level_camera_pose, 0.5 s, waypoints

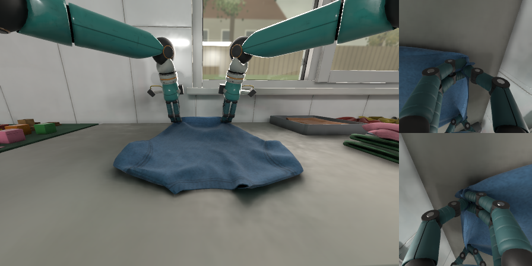R 103 82 535, -10 92 38, -1 38 -92, 0, tips 0 -4 142, 12 7 145, -12 7 145. L -90 84 539, 8 92 39, 1 -39 92, 0, tips 0 5 142, 12 -7 146, -12 -5 145. Base. Head 0 15. Camera 908, 0 26 97, 100 0 0
R526521384490592538499538408000t500500500i500500500m500500500 L478521385508592539501461592000t500500500i500500500m500500500 B500500500 E500500

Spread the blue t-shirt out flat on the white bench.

R527521380t500516491i500485493m500485493 L479521381t500483490i500518491m500516492 B511506499 E501500
